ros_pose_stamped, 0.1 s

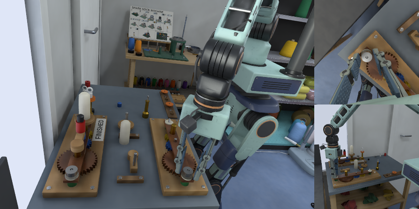R 382 448 76, 0 0 -100, 87 -49 1, 35. Base. Camera 572 824 447, -19 -87 -46, -98 14 15
pose: {position: {x: 0.3819, y: 0.4479, z: 0.0757}, orientation: {x: 0.863, y: 0.505, z: 0.001, w: 0.002}}
gripper: {position: 0.0347}
base: {forward: 0.0000, left: 0.0000, turn_left: 0.000}

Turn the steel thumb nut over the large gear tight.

pose: {position: {x: 0.3822, y: 0.4476, z: 0.0757}, orientation: {x: 0.723, y: 0.691, z: 0.002, w: 0.002}}
